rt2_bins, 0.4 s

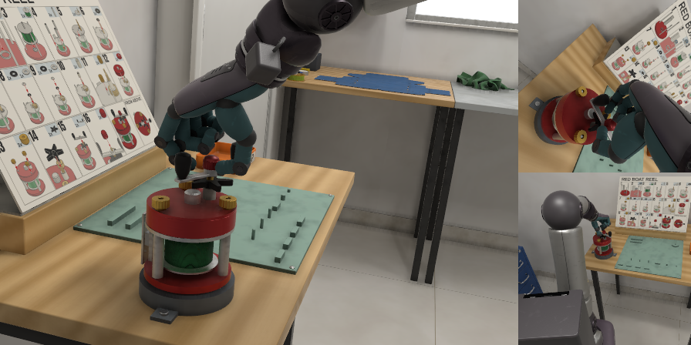R 581 -82 137, -8 -23 -97, 94 -34 0, 12, tips 17 28 107, 18 65 108, 7 44 74, -10 40 66, -21 39 60. Base. Camera 588 554 339, -10 -95 -29, -99 8 8

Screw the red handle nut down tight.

0 128 117 128 128 128 128 226 127 128 128 128 128 128 128 128 128 128 128 128 128 128 128 128 128 128
